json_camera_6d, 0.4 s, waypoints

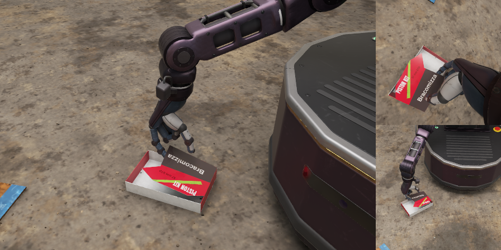R -20 49 658, 42 87 24, -76 20 62, 32, tips 15 6 104, 18 72 105, 5 30 61, -7 28 56, -16 28 53. Camera 496, 0 -80 -59
{"arm": {"position": [-0.020, 0.049, 0.658], "rotation": [-0.499, 0.444, -0.744, -0.757, 0.195, 0.624], "gripper": 0.032, "thumb": [0.015, 0.006, 0.104], "index": [0.018, 0.072, 0.105], "middle": [0.005, 0.030, 0.061], "ring": [-0.007, 0.028, 0.056], "little": [-0.016, 0.028, 0.053]}}

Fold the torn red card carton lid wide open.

{"arm": {"position": [0.037, 0.005, 0.595], "rotation": [-0.533, 0.477, -0.698, -0.689, 0.233, 0.686], "gripper": 0.032, "thumb": [0.016, 0.006, 0.104], "index": [0.018, 0.072, 0.105], "middle": [0.005, 0.030, 0.061], "ring": [-0.007, 0.027, 0.057], "little": [-0.016, 0.028, 0.053]}}
